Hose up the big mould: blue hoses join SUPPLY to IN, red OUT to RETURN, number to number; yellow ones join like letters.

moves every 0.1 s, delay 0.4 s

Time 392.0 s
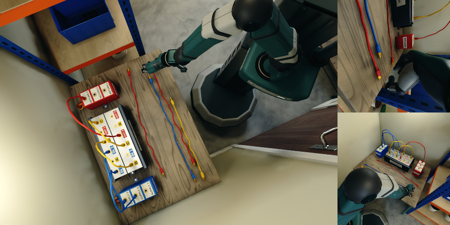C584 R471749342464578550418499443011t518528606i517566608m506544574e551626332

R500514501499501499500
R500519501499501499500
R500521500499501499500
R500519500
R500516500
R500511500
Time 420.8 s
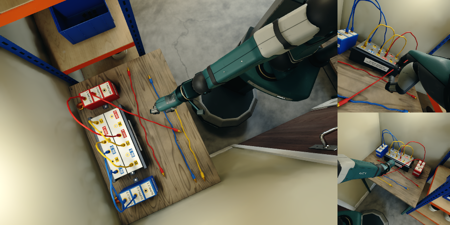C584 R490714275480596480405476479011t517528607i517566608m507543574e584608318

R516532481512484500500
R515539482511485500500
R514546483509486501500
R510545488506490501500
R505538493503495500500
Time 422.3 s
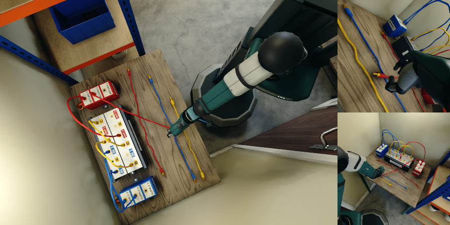C584 R504751261483598506427491432011t517528607i517566608m507543574e564621300

R499511500
R499507500
R500503499
R500501500
hold
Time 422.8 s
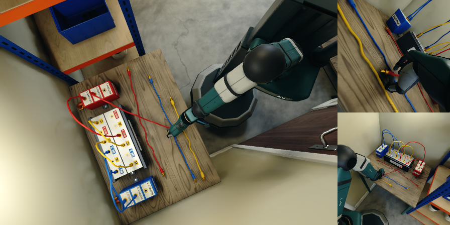C584 R503760260483598505426491433011t517528607i517566608m507543574e558628296

hold
Rt500504499i500495500
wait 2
Ri501495500
Rt501502500i501495500
Rt501502500i501495500
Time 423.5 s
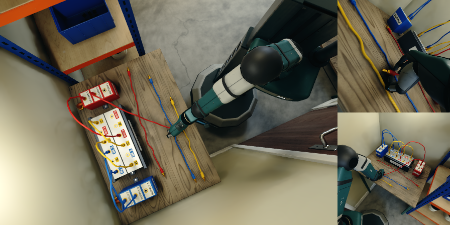C584 R503761260483598505426491433010t517528607i517565608m507543574e556629296

Rt501503499i501495498
Rt502515493i503486492m500501498
Rt503524486i505478484m500500497
Rt503526483i506476482m500500497
Rm500500497
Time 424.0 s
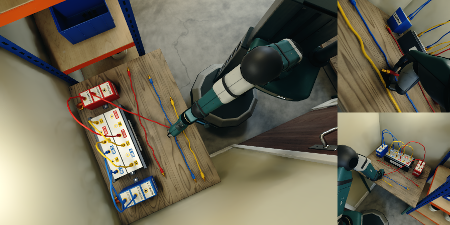C584 R503761260483598505426491433004t518532606i519559608m507543574e556629296

Rt503526482i506476481m500500497
R500501500t503526481i506475480m500500497
Rt503527481m500500497
hold
Ri506474479m500500497
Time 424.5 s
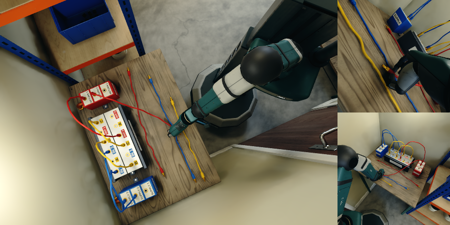C584 R503761260483598505426490433001t519534606i518557608m507543570e556629295

R500501500
R500495500
R499487500t503527480m500501498
R497474501501499501500
R495463503501498504500
R489463506502495509500
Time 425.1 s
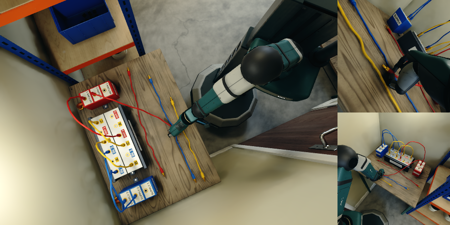C584 R503761260483598505426490433001t519535607i518557609m507543565e557629296

R482469508504493514500
R478475509505493516500
R478478511505493517500
R479479511506494518500
R479480511506494518500
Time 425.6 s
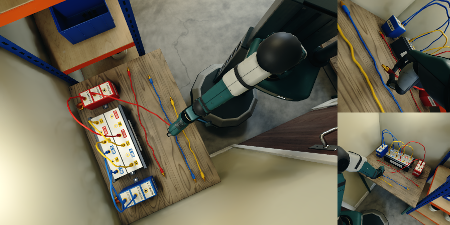C584 R501748261476597506429487430001t519535607i518557609m507544563e564621301

R478481510507495517500
R479482510508495517500
R479484511508496517500
R479486511508497517500
R478488510508497517500
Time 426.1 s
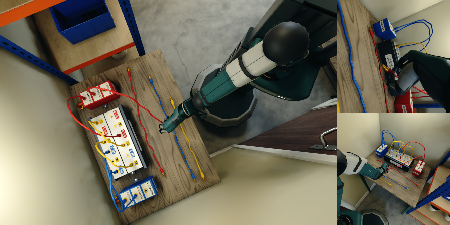C584 R490736266450586510443476421001t519535607i518557609m507544563e566618305

R479490510509498518500
R479492510510498517500
R479493510510499517500
R478494510510500517500
R479495510510500517500
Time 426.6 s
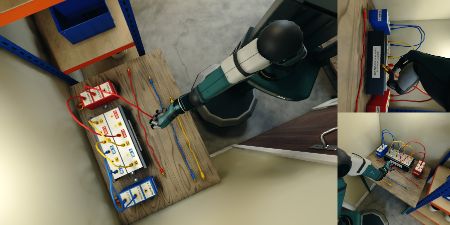C584 R476726271424562516459472413001t519535607i518557609m507544563e563620307

R479495509510501516500
R478495509510502516500
R473496508510502516500
R466498505510503515500
R458501498507502510500
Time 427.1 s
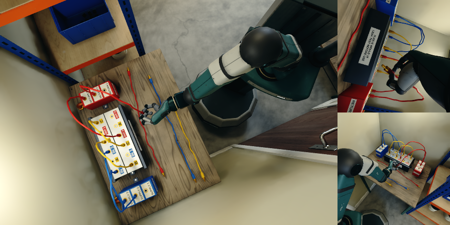C584 R464721277408533523469477408001t519535607i518557609m507544563e554626306

R452504491503501505500
R454507488501501502500
R460509488
R471510490
R481510492
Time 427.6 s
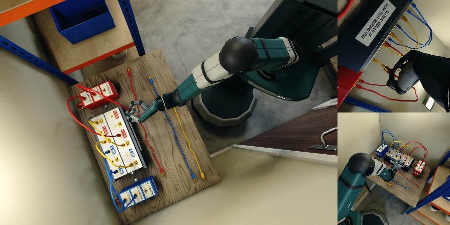C584 R448719279405504529470485406001t519535607i518557609m507544563e544638305

R491507495
hold
hold
hold
hold
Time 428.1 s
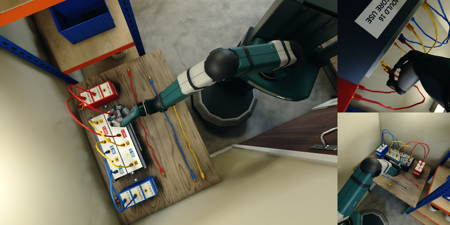C584 R429723275405501531470486406001t519535607i518557609m507544563e536650303

hold
R500502500502500500500
R501504500505500501500
R501504499505500501500
R501504499504500501500
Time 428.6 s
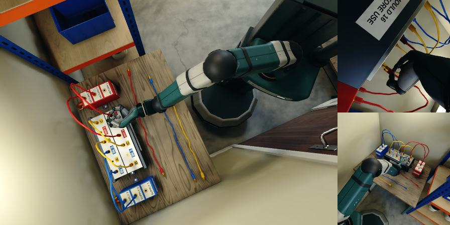C584 R429724274405502530470485406001t519535607i518557609m507544563e536651303

R501504500
R500504500
R498504500
R496504499
R495504499i507473478m500501499
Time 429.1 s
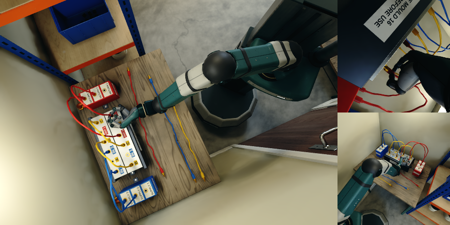C584 R429726274405498530470491405001t519535607i518557609m507544563e535652302

R495504499
R496503499
R497503499
R500502499
R504503500
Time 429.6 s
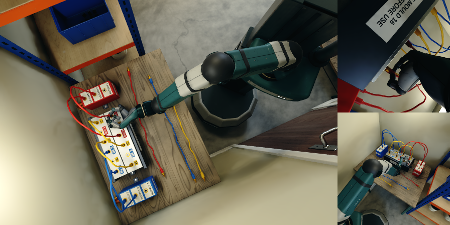C584 R428726274405498530470491405000t517536607i518557610m507545563e534653302

R505504500
R505505501
R504505501
hold
hold
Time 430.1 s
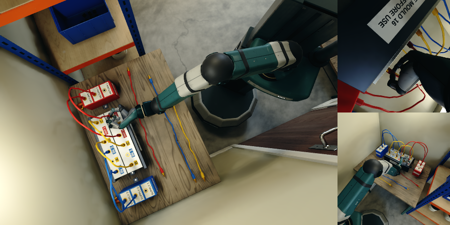C584 R427727273405498530470491405001t517536607i518557610m507545562e534654302

hold
hold
hold
hold
hold
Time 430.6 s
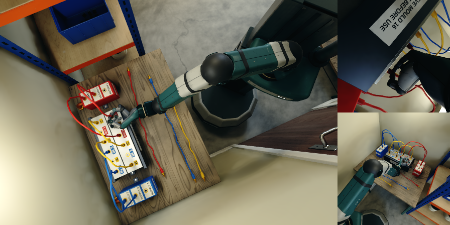C584 R428728273405498530470491405001t517536607i518557610m507545562e534654302

hold
hold
hold
hold
hold
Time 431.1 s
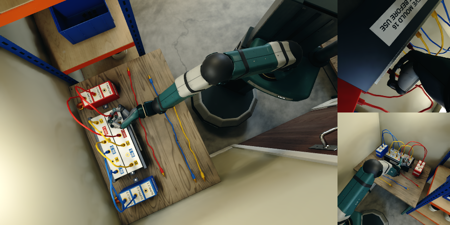C584 R429728273405498530470491405001t517536607i518557610m507545562e534654302

R500502500
R499503500
R501503500
R502504500
hold
R501505500
hold
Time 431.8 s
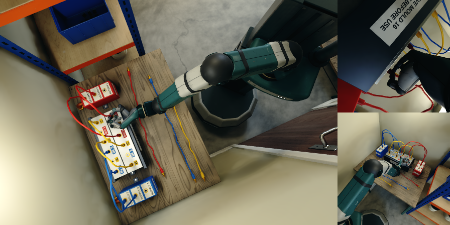C584 R428728273405498530470491405001t517536607i518557610m507545562e534654302

hold
R499505500
hold
R501506500
R503506500
R502507500
hold
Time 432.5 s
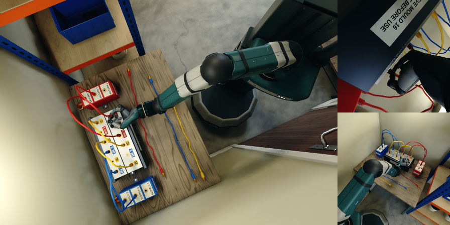C584 R428728273405498530470491405000t517536607i518557610m507545562e534655302

R500507500
hold
hold
hold
hold
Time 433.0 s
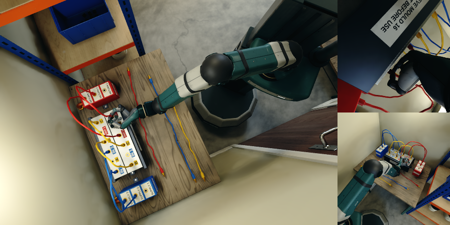C584 R429728273405498530470491405000t517536607i518557610m507545562e534655302

R501505500t504521487i505478484
R501504500t502508496i502491495
Rt500499500i500501500
R500503501501500499500t500497500i500503500
R499499501500500495500t500495500i499505499
R498493501499500490500t501491501i499508498m500499505
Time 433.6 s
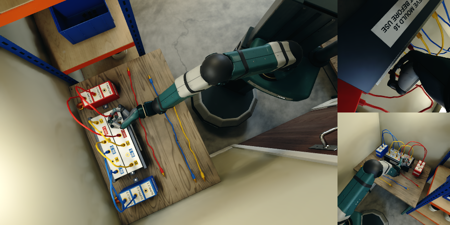C584 R428728273405498530470491405001t517536607i518557610m507545562e534655302

R498488500499500488500t501494500m500498507
R498489500500500488500t501499500i500503499m500499508
R498494500500500492500t500502499i500499499m499499507
hold
Rm500500503
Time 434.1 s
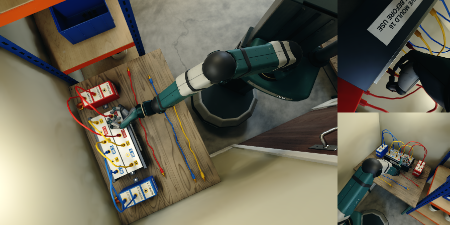C584 R428728274405507530469494405010t517529607i517564609m507545565e535652302

Ri500499500
Rt500504500i500495500
Rm500500501
R500499500i501495500
Rt501503500i501495500
Rt500502500i500495500
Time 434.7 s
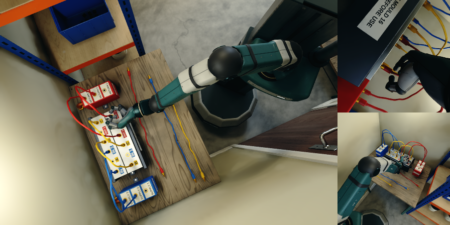C584 R428726274406516531468497405009t517529606i518565608m506543573e538646303

Rt500502500i500495500
Rt500502500i501495500
Rt500503500i501495500
Rt500503500i501495499
R500501501t500504499i501494498
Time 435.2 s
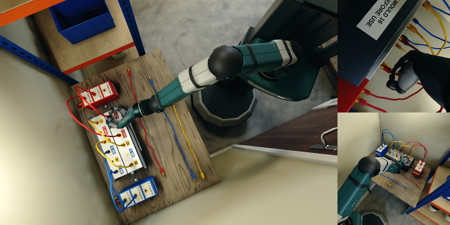C584 R428726274406516531468497405001t518534607i519557608m506543574e538646303

Rt500504497i501494497
Rt501513492i502486491m500500497
R500501500t503522484i505479483
Rt504529477i506474475m500500497
Rt504530476i506473475m500500497
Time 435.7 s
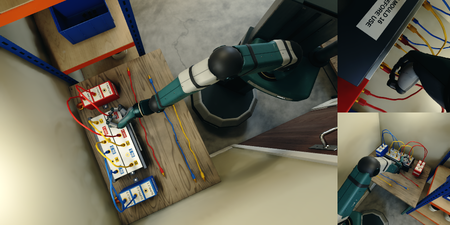C584 R428725274406516531468497405000t518536607i519554609m506543574e538646303

Rm500500497
Rt504528477i507474476
Rt503522484i505480484m500499500
Rt500508494i501495494m500500502
Rt499497500i499507500m500499504
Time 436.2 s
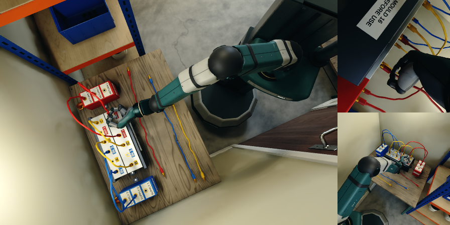C584 R428725274406516531468497405000t518537606i519552608m507543571e538646304

Rt499495500i499508500
Ri499508501m500500502
Rt500496501m500501502
Rt500499500i500501500
hold
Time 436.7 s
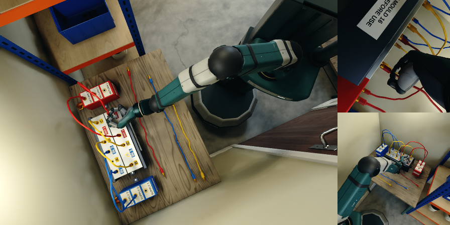C584 R428725274406516531468497405000t518538606i519555607m507543571e538646304

Ri500498500
hold
Ri500499500
hold
hold
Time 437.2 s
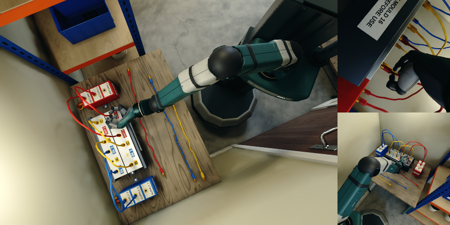C584 R428726274406516531468497405004t517533606i518562608m507543574e538646303

Rt500502501i500497500
Rt500504501i500495500
Ri501495500
Rt500503500i501494500
Rt500502499i501494499
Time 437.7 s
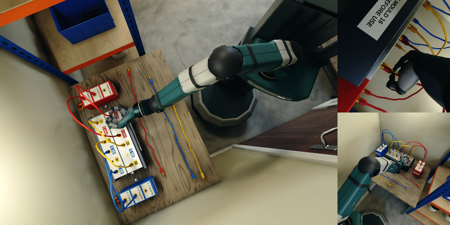C584 R428726274406516531468497405004t517533606i518561608m507543574e538646303

Rt500502499
Rt500498499i500497499
Rt501509495i502490494m500500499
Rt502515490i503485489m500500497
hold
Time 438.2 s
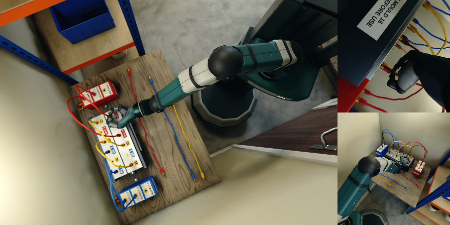C584 R428726274406516531468497405000t518536607i519554609m507543574e538646303

Rt502518489i504483488m500500497
Rt502520487i504481486m500500497
Rt503523484i505479483m500500497
R500501500500500500500t503525482i506477481m500500497
Rt504527479i507475478m500500497
